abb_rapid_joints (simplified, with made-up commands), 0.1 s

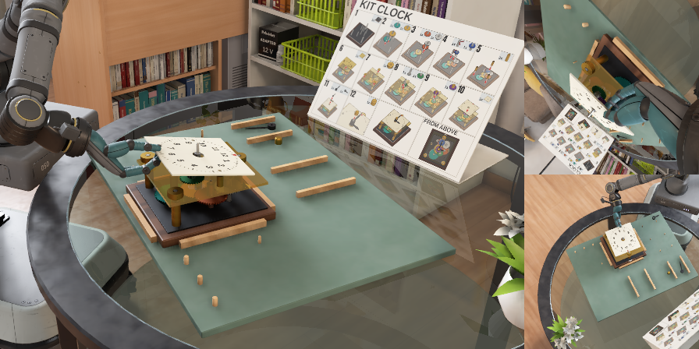R joints 9 40 -48 96 93 89 53, 530 -196 135, 76 63 18, 17 7 -98, 0, tips 13 40 103, 20 53 105, 5 53 105. Torso joints 229. Base. Camera 1010 -1084 649, -27 83 -49, 95 33 3
MoveAbsJ [9.0,39.8,-48.4,95.8,93.0,88.8,52.8], v10, fine, tool0;
g_MoveTo 0.1;
Set_thumb [13.0,40.5,102.8];
Set_index [19.6,53.0,105.0];
Set_middle [5.2,53.3,104.9];
Set_torso [228.8];
Set_base [0.0,0.0,0.0];

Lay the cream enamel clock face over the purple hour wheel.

MoveAbsJ [5.5,39.3,-52.0,95.6,90.3,87.0,55.5], v150, fine, tool0;
Set_thumb [13.5,54.3,95.9];
Set_index [18.9,47.3,103.4];
Set_middle [4.9,48.0,103.0];
